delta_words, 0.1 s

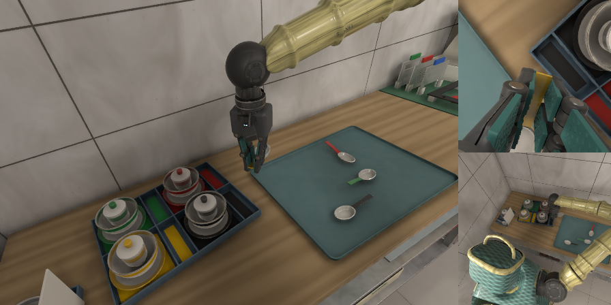R 22 374 460, 0 100 0, -92 0 40, 12. Base. Camera 559, -6 59 80, 99 11 0

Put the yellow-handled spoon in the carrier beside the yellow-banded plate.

R left 32 up 8 near 20 ccw 10 close 12 B500500500
